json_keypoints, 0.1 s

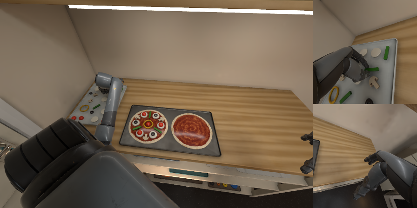R 488 -223 1094, 0 0 -100, 99 -12 0, 96, tips 17 -13 122, 29 106 123, 6 107 125, -18 107 121. L 386 665 883, 0 0 -100, -27 -96 0, 0, tips 17 -35 123, 24 -58 124, 6 -44 66, -13 -42 59. Base. Head 38 48. Camera 112 49 1452, 53 41 -74, 62 -79 0
{"right": {"points": [488.6, -223.8, 1213.6, 430.6, -216.3, 1093.8, 545.8, -230.5, 1093.4], "thumb": [16.8, -12.7, 121.9], "index": [29.1, 106.0, 123.5], "middle": [5.6, 107.0, 124.6], "ring": [-18.0, 106.8, 121.1]}, "left": {"points": [386.1, 665.1, 1003.1, 383.1, 654.9, 883.1, 388.6, 674.2, 883.0], "thumb": [16.6, -35.4, 122.9], "index": [24.5, -57.9, 123.8], "middle": [5.6, -43.8, 66.4], "ring": [-13.4, -42.0, 58.8]}, "base": [0.0, 0.0, 0.000], "head": [0.663, 0.836]}

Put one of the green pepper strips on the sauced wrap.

{"right": {"points": [488.5, -223.9, 1213.7, 430.5, -216.5, 1093.9, 545.7, -230.7, 1093.5]}, "left": {"points": [387.5, 663.6, 1014.9, 384.4, 653.4, 894.9, 390.0, 672.7, 894.9], "thumb": [17.7, -38.0, 122.5], "index": [24.5, -55.1, 122.9], "middle": [5.6, -43.8, 66.7], "ring": [-13.2, -41.3, 59.5]}, "base": [-0.1, 0.0, 0.000], "head": [0.662, 0.837]}
